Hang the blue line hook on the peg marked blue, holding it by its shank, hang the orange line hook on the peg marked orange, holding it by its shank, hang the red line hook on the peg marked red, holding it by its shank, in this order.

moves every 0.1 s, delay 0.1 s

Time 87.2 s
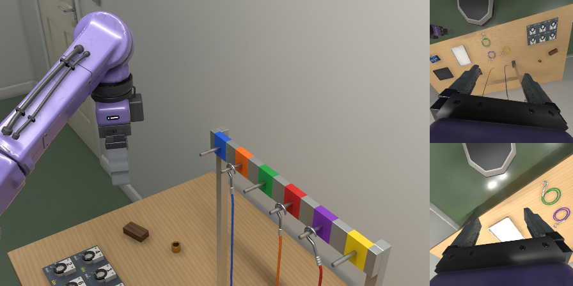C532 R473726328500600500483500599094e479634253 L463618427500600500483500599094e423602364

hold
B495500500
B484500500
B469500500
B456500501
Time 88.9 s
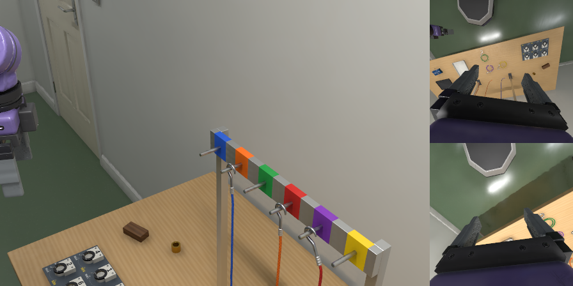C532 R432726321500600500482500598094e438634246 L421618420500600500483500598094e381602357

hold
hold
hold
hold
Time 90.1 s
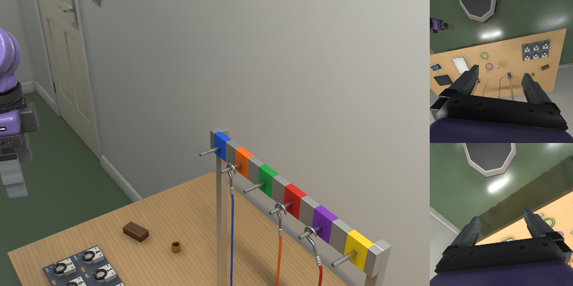C532 R432726321500600500482500598094e438634246 L424620420504600499473502596094e381602357

L522518507495475492500e499499506
L527521509495470490500e499500506
L531524511494466489500e499500507
L534526514493462488500e498500508
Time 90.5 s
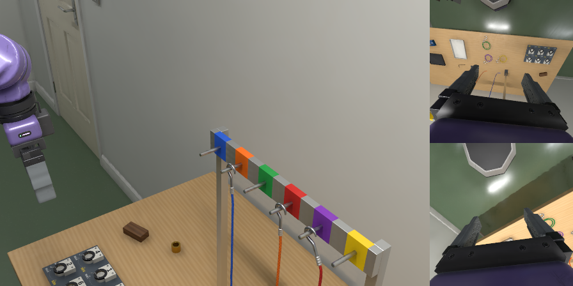C532 R432726321500600500482500598094e438634246 L432626423514599496445511583094e381602360

L536528516493458488500e498500509
L538531520492455487500e498500509
L540533522492452486500e498500509
L541534525491451484500e498500510
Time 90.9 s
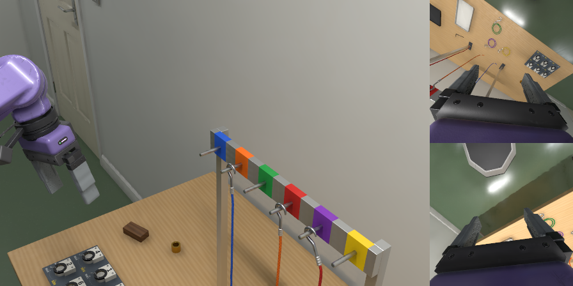C532 R432726321500600500482500598094e438634246 L444636429529596498416527546094e380602363

L541534527491449483500e497500510
L539534529491449482500e497500511
L538533529490449480500e497500511
L537532528490449478500e497500511
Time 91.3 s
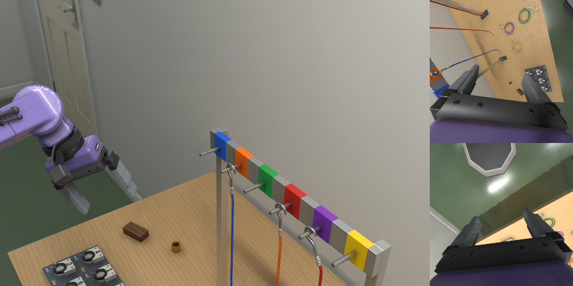C532 R432726321500600500482500598094e438634246 L455646437543590508410543499094e380602366

L536530527490451476500e496500511
L534527525490453474500e496500511
L532522522490455472500e496501511
L530517517490458470500e496501511
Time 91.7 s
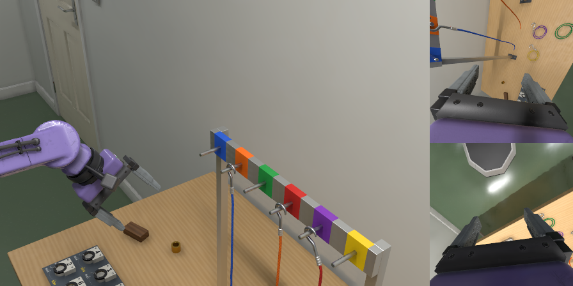C532 R432726321500600500482500598094e438634246 L468657447558577528444562445094e379603371

L529512513489462467500e496501511
L527508507489466465500e496501511
L525503503488470464500e496501511
L523499498488475463500
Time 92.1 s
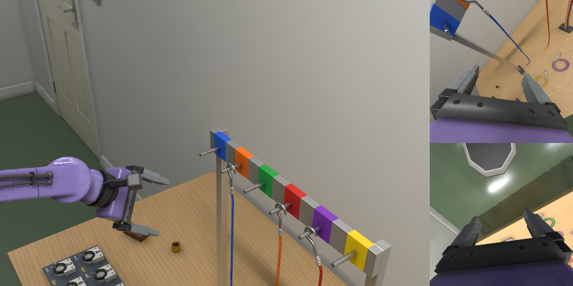C532 R432726321500600500482500598094e438634246 L476660451566561544489566425094e378603373

L522494493487479462500e496502511
L519491489486482462500e496502511
L516488486486486463500e496502510
L513486484486489464500e496502510
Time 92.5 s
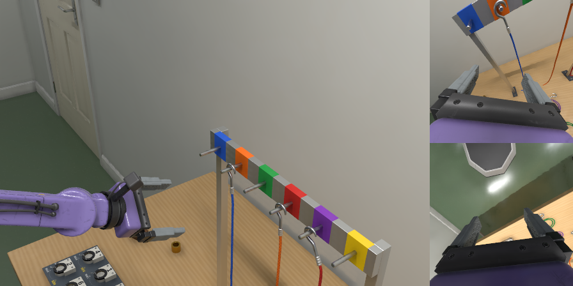C532 R432726321500600500482500598094e438634246 L483658448576535555537546419094e377604378

L510485483487492466500e497502509
L507485482487494469500e497502508
L505485483488496472500e497501507
L504486484489498475500e498501506
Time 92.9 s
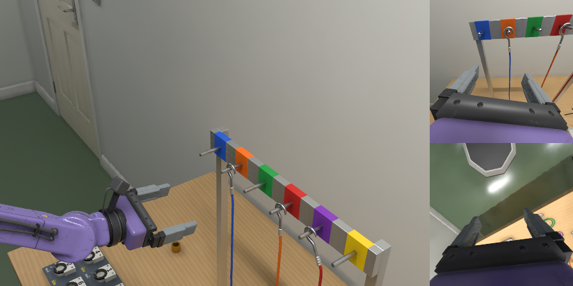C532 R432726321500600500482500598094e438634246 L486654443580514558556517419094e376604380

L502488486491499479500e499502506
L502490488492500483500e499502505
L501493491494500487500e499501503
L500495493496500491500
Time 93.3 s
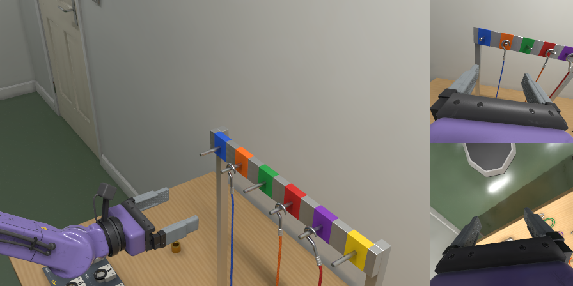C532 R432726321500600500482500598094e438634246 L487650439582504558558499418094e376604381

hold
hold
hold
L500500500
hold
